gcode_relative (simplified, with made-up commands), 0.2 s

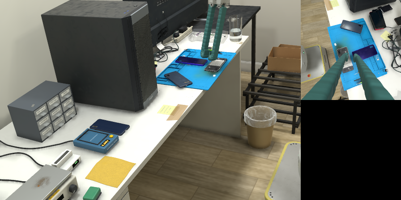R 729 -141 56, 12 28 -95, 92 -40 0, 29. Camera -45 1710 922, 47 -74 -48, -87 -48 -11

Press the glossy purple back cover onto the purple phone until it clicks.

G91 G1 X17.4 Y0.9 Z1.2 A5.6 B-2.3 C-10.8 S68.9
